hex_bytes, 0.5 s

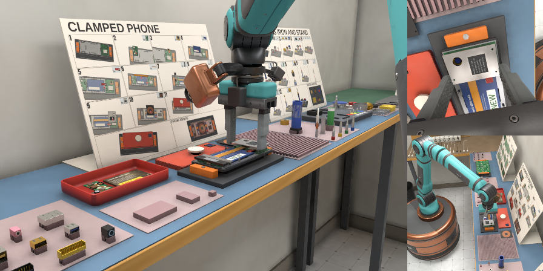R 86 201 766, 0 100 0, 76 0 -65, 65. Camera 248, 0 24 97, 100 1 0

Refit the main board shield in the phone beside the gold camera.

80880183F81081880176C
